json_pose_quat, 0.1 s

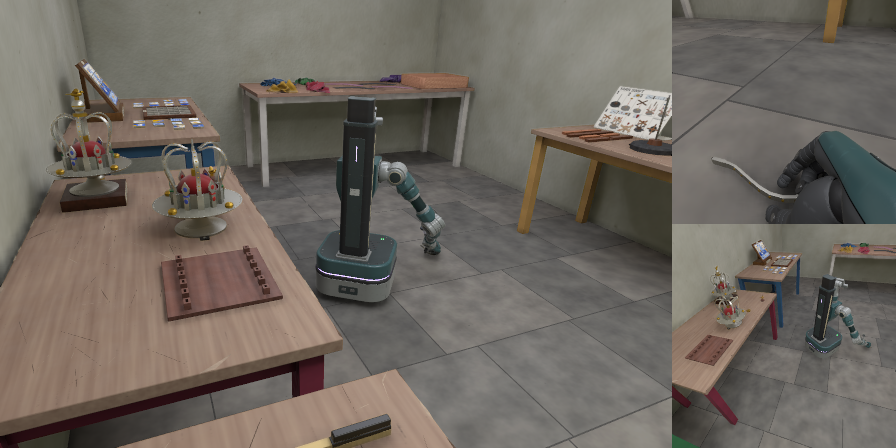R 510 -356 18, 44 38 -81, 65 -76 0, 10, tips 15 29 125, 15 64 125, 7 43 75, -10 40 66, -22 39 60. Base. Camera -2105 -413 1308, 89 23 -40, 26 -97 3
{"arm": {"position": [0.510, -0.356, 0.018], "rotation": [0.105, -0.893, -0.331, -0.286], "gripper": 0.010, "thumb": [0.015, 0.029, 0.125], "index": [0.015, 0.064, 0.125], "middle": [0.007, 0.043, 0.075], "ring": [-0.010, 0.040, 0.066], "little": [-0.022, 0.039, 0.060]}, "base": [0.000, 0.000, 0.000]}

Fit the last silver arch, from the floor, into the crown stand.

{"arm": {"position": [0.510, -0.356, 0.015], "rotation": [0.107, -0.890, -0.335, -0.290], "ring": [-0.010, 0.041, 0.066], "little": [-0.021, 0.039, 0.060]}}
